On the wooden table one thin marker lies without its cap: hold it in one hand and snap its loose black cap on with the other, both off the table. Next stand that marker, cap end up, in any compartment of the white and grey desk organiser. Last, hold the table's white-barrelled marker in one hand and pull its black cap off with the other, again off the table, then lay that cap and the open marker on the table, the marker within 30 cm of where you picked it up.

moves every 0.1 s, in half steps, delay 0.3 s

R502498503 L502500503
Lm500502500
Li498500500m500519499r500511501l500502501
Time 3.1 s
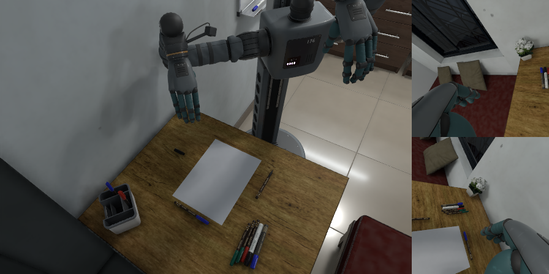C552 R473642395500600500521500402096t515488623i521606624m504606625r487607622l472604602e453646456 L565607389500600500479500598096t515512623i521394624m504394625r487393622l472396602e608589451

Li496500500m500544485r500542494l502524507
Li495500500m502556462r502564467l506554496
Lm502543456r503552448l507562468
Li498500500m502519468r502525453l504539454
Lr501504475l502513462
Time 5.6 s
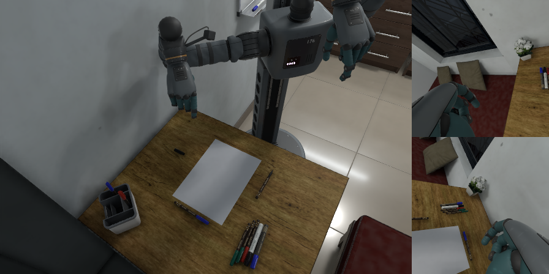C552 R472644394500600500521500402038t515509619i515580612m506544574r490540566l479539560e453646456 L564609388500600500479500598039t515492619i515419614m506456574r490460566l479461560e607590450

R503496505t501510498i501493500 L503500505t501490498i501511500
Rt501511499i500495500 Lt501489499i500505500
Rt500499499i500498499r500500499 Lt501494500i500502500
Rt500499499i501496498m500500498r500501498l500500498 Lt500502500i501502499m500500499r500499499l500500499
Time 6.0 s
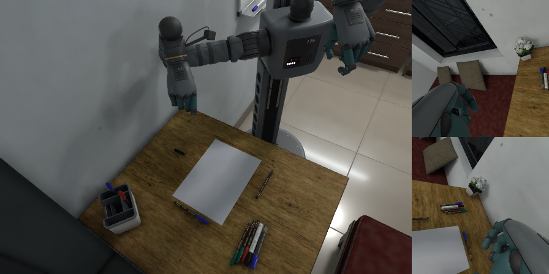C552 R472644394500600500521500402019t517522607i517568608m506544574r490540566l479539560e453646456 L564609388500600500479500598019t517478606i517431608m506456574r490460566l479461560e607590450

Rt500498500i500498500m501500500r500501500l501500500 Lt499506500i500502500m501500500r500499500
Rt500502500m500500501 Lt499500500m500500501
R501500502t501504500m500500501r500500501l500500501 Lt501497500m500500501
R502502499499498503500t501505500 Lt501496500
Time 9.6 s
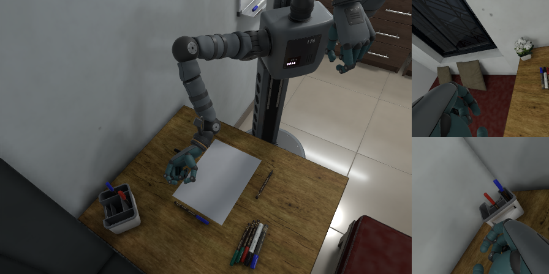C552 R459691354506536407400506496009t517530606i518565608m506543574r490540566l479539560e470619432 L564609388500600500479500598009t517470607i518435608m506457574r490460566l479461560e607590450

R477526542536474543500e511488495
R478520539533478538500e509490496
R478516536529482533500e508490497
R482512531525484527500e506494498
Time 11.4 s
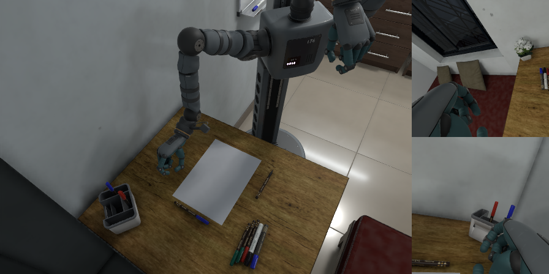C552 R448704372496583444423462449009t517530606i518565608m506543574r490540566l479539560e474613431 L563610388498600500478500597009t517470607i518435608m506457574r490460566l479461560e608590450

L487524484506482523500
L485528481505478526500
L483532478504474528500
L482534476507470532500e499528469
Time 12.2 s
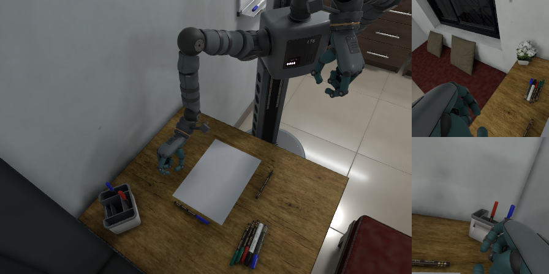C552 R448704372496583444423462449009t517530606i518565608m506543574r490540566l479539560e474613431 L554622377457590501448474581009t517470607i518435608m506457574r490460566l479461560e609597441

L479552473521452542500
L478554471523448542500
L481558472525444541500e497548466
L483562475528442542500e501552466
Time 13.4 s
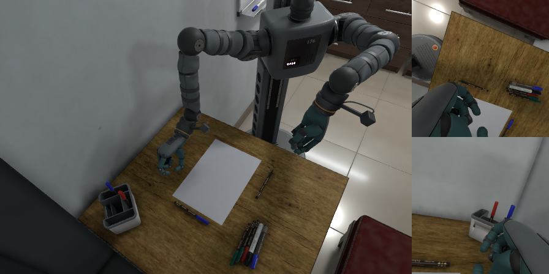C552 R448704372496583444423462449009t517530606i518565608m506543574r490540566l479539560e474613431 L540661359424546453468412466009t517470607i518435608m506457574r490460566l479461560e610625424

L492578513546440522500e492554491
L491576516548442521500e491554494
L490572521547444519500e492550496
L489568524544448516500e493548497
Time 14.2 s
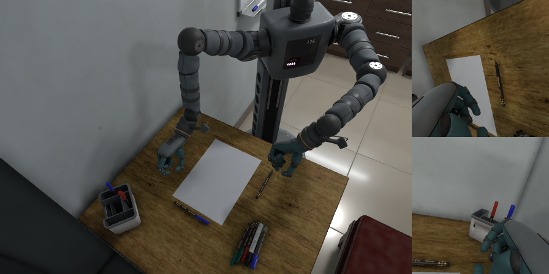C552 R448704372496583444423462449009t517530606i518565608m506543574r490540566l479539560e474613431 L536698364461570439551462423009t517470607i518435608m506457574r490460566l479461560e610647420

L491540526533466509500e493536504
L492536524529472507500e492536506
L492530524525476505500e491528504
L493522522522480504500
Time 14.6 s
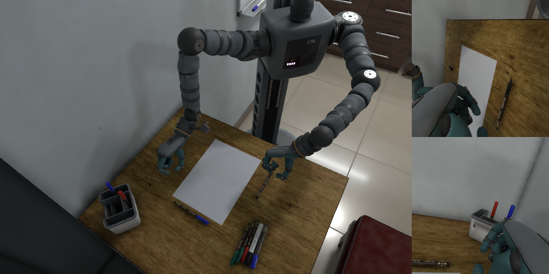C552 R448704372496583444423462449009t517530606i518565608m506543574r490540566l479539560e474613431 L534707369471581450572484432009t517470607i518435608m506457574r490460566l479461560e609655421

L494516516517484503500
L498512511511488502500
L499506510507494503500
L502502506
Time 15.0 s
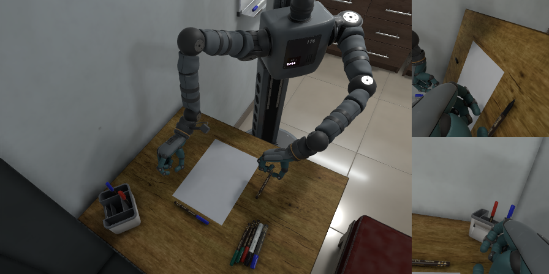C552 R448704372496583444423462449009t517530606i518565608m506543574r490540566l479539560e474613431 L532713373475588460582497443009t517470607i518435608m506457574r490460566l479461560e608659422

hold
L502498503500500500500
hold
hold
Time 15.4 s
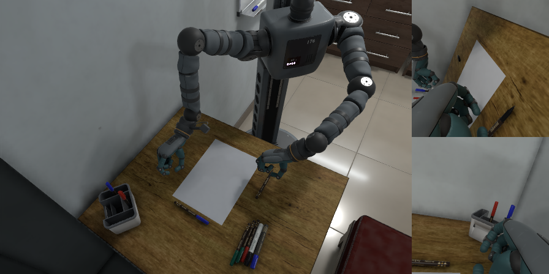C552 R448704372496583444423462449009t517530606i518565608m506543574r490540566l479539560e474613431 L532715374475589462584500445009t517470607i518435608m506457574r490460566l479461560e608660422

hold
R502504518507496500500 L501504502t500499500i500501500
R503508534514490500500 L501510502t500497499i500503499m500500499r500500498l500500498
R505510547521486498500 L502514503502500499500t500499500i500501500m500499500r500500499l500500499
R508514555523484499500 L501516502t500498499i500502499m500500499
R507516558525482498500 L501518502t500501500i500500501m500500501r500500501
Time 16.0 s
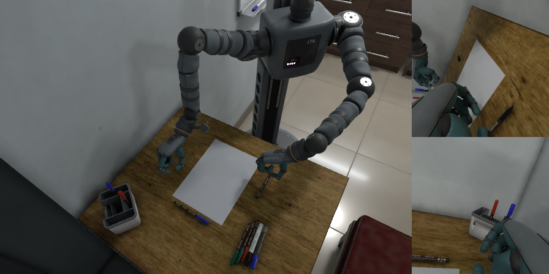C552 R449705375498586448425465444009t517530606i518565608m506543574r490540566l479539560e475612432 L532716373475589462584500445008t517469606i518436608m506457574r490460566l479461560e607661422

R507518558525482498500 L501518502
R507516558526482499500 L501516502500502500500
R509516557526482499500 L501514502
R508516555525482498500 L502514503500500500500i500500499
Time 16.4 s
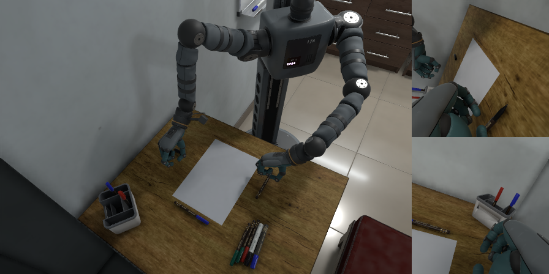C552 R450709388505594465433478429009t517530606i518565608m506543574r490540566l479539560e475608435 L532720373476590463584500445007t517469606i518437608m506457574r490460566l478461559e605663423

R508516555523482499500 L502514503
R506514549522484500500 L502510503
R506512537516488499500 L502508503
R504506521509494499500
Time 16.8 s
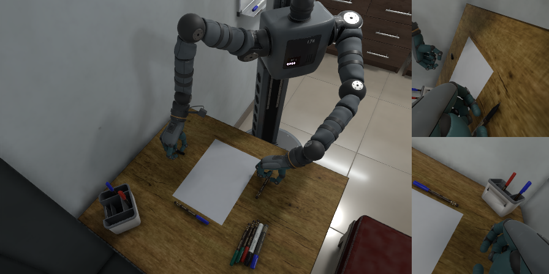C552 R452713401509598485444493418009t517530606i518565608m506543574r490540566l479539560e475606438 L532724373475590464583500445007t517469606i518437608m506457574r490460566l478461559e603665424

hold
Li500500501
hold
Lt500498500i500502501
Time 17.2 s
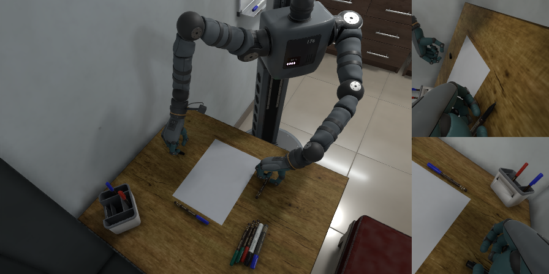C552 R452715406511599494448500415009t517530606i518565608m506543574r490540566l479539560e475605439 L532725373475590463583500445007t517469606i518437607m506457574r490460566l478461559e602665424

Lt500495500i500504500
Li500505500
hold
Li500504500
Lt500499500i500504500
Li500502500
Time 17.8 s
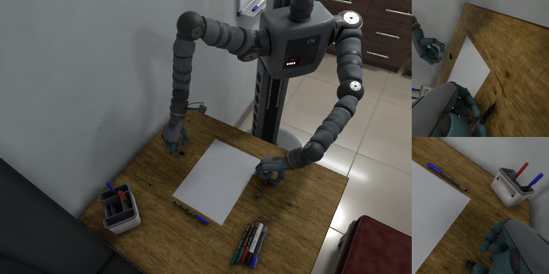C552 R452715406511599494448500415009t517530606i518565608m506543574r490540566l479539560e475605439 L532725373475590464583500445001t517465606i518441607m506457574r490460566l478461559e602665424

Lt500500499m500500499
Lt501498498i501503498m500500497r500500497l501499498
Lt501496497i501504497
Li501504498m500500497r500500497l501499497
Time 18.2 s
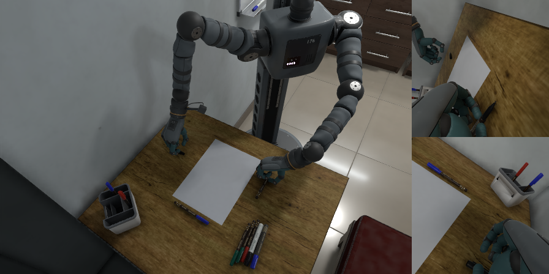C552 R452715406511599494448500415009t517530606i518565608m506543574r490540566l479539560e475605439 L532725373475590464583500445000t517465606i518443607m506457574r490460566l478461559e602665424

Lt501494498i501505498m500500497r500500497
Lt500497499i500503499m500500497r500500497l500500498
Lt500496499i500504499m500500497r500500497l500500498
Lt500495498i500505498m500500497r500500497l500500498
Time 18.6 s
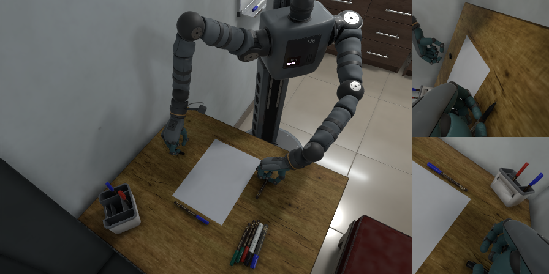C552 R452715406511599494448500415009t517530606i518565608m506543574r490540566l479539560e475605439 L532725373475590463583500445000t518465605i519443607m506457571r490460563l479460556e602665424

L503500505500498500500i501505498m500500497l500499498
L508500504504492499500m500500497r500499497l500499498
L515498504508484497500t501494498i501506498m500500497l500499498
L523498506511478498500m500499498l500499498
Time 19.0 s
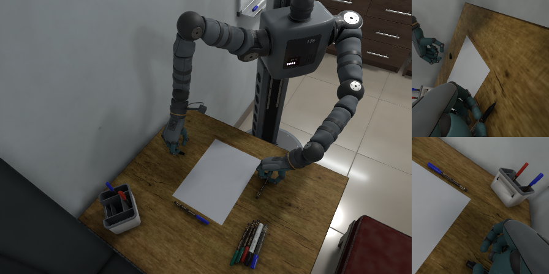C552 R452715406511599494448500415009t517530606i518565608m506543574r490540566l479539560e475605439 L532725373476590464584500445000t517465606i519443607m507456567r490460559l479460554e602665424

L526498507512474499500t501495498i501505498m500499498r499499499
L528498506513470498500t501494497m500499499
L526498507516470499500t501495497r500499499
L526498507514470500500t501497498i500503498r500498499e529498500
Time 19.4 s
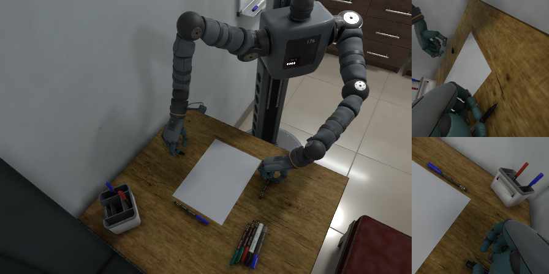C552 R452715406511599494448500415009t517530606i518565608m506543574r490540566l479539560e475605439 L536725374482593467591503459000t517464606i519444608m507456564r490459557l478458551e609665423

L528498506513470498500t501498499m500500502r500499501l501501501e528504503
L527498504513470498500r500500502l501501502
L527498504516470499500m500500503
L528498506516470499500i500502499r500501502
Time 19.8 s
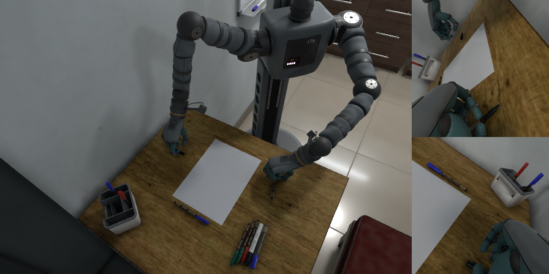C552 R452715406511599494448500415009t517530606i518565608m506543574r490540566l479539560e475605439 L541725375489596474598505479000t517464606i519444608m507455563r490457556l478458551e617664423

L528498506513470498500
L528498506513470498500
L527498504515472497500
L527498504515472497500
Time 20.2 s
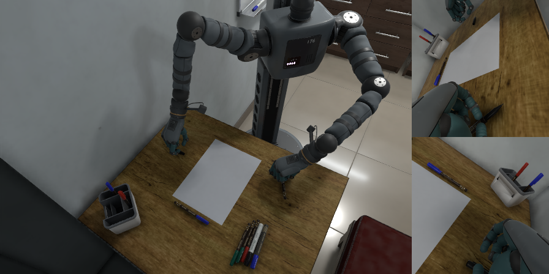C552 R452715406511599494448500415009t517530606i518565608m506543574r490540566l479539560e475605439 L547725375495598483600505502000t518465606i519444608m507455566r490458559l479459553e623661423

L525500505513472498500
L523500506512476499500
L519498504510480501500
L511498502
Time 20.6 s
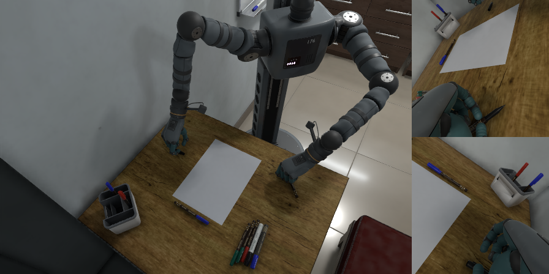C552 R452715406511599494448500415009t517530606i518565608m506543574r490540566l479539560e475605439 L554725376500600495596502527000t518465606i519444608m507455566r490459559l479459553e627657423

L504500502502496499500
L501500504
hold
hold
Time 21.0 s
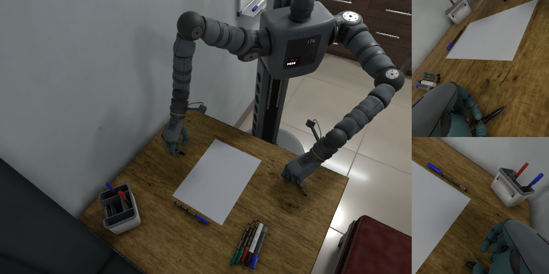C552 R452715406511599494448500415009t517530606i518565608m506543574r490540566l479539560e475605439 L556725377500600499593500536000t518465606i519444608m507455566r490459559l479459553e628655423

R501500502 Ll500500501
R501504502 Lt500499500i500501500l500500501
R501508502501502502500 Lt500501500i500499500l500500499
R501510502 L501498502t500502500i500498500l500500499
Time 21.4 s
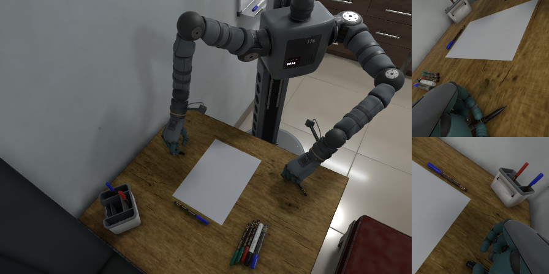C552 R452715406511599494448500415009t517530606i518565608m506543574r490540566l479539560e475606439 L556725377500600500593500536000t518465606i519444608m507455566r490459559l479459554e628655423

R502510503 L503500498t500503501i500497500
R502510503500502500500 L504500492t500505501i499494500m500500502r500500502l500500502
R501508502 L507498486497502499500t500503500m500501505
R501508502501502502500 L510498479m500501505
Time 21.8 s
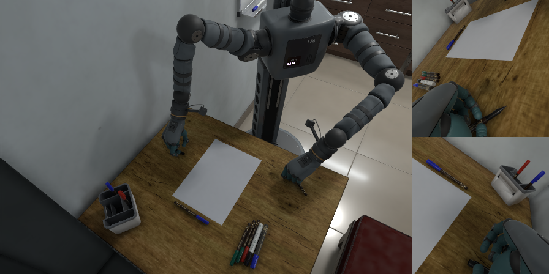C552 R452718406510599494447500415009t517530606i518565608m506543574r490540566l479539560e474607437 L557725376500600500593500536003t518467607i519441608m507455566r490459559l478459553e628655423

R501510502 L511498473497500499500m500501505r500500502l500500502
R503512501 L511500473497500499500m500500502
R501516502 L509500482m500500502r500500502
R502518503498502501500 L506502491m500500502r500500502l500500502
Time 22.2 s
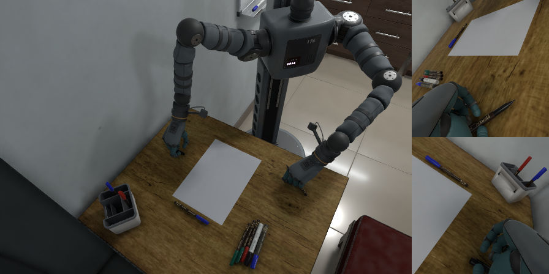C552 R452720406509599495446501416009t517530606i518565608m506543574r490540566l479539560e474609435 L558724371501600498593500536007t518469606i518437608m507457571r490459561l478459555e626657423

R502516503 L505502497r500500502
R502514503 L503502501r500500502
R501506502
Lr500501501l501501501
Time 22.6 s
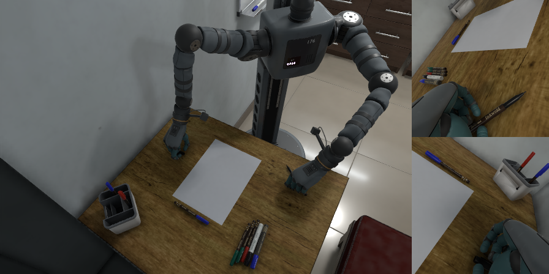C552 R453724406509599494445500416009t517530606i518565608m506543574r490540566l479539560e472613434 L559725368501600497593500535007t518469606i518437608m507457574r490459564l478459557e625658423

Lr500501501
hold
Rt500503500i500497500 Lt500497500i500502500l500501501
Rt500505500i500495500 Lt500495500i501505500
Ri500495500
Ri501495500 Li501505500
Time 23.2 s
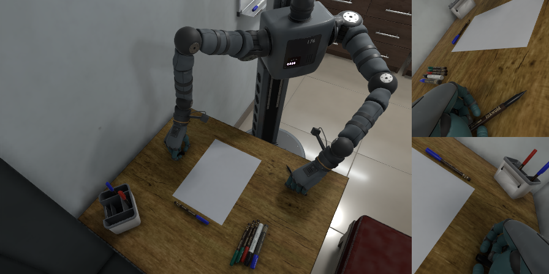C552 R453725406509599494445500416009t517530606i518564608m506543574r490540566l479539560e472614434 L559725368501600497593500536007t518469606i518437608m507457574r490460566l479461559e624659423

Ri501495500 Li500504500
Rt500497500i500499499 Lt500502500i499500500
Rt500500499i500498498m500500499r500500498l500500499 Lt500500498i500502498m500500499r500500499l501500499
Rt500502498i500498498m500500497r500500497l500500497 Lt501495497i501505497m500500497r500500497l501500497
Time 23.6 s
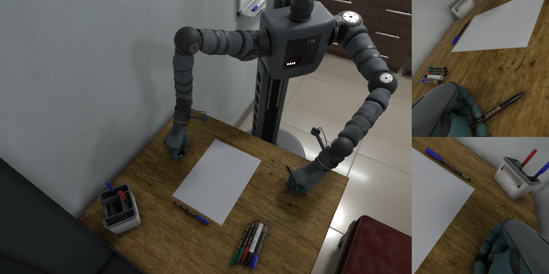C552 R453725406509599494445500416002t517534607i519558608m506543574r490540566l479539560e472614434 L559725368501600497593500536000t518465606i519442608m507457574r490460566l478461560e624659423

Rt501504498i501496498 Lt501492496i502508496
Rm500500497r500500497l501500497 Lt501493497m500500497r500500497
Ri501496499m500500497r500500497l501501497 Lt500492497i501508497m500500497r500500497l501499497
Rt500503499m500500497 Lm500500497
